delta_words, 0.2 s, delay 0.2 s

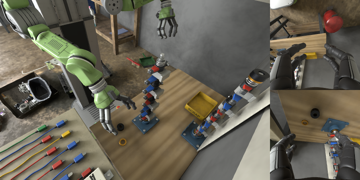R -26 451 244, 52 79 -32, 53 0 85, 110, tips 18 -62 147, 18 64 147, -18 64 147, -18 -64 147. L 226 345 771, 22 89 -39, 86 0 51, 50, tips 19 33 147, 18 -33 147, -18 -33 147, -18 33 147. Base. Camera 1285, 4 75 66, 100 -5 0

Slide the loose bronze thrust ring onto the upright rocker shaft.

R left 2 down 39 near 43 tipaway 16 cw 12 tipleft 20 close 24t500509499i500482499m500481499r500518499 L right 0 close 1t500500500i500500500m500500500r500500500 B500500500
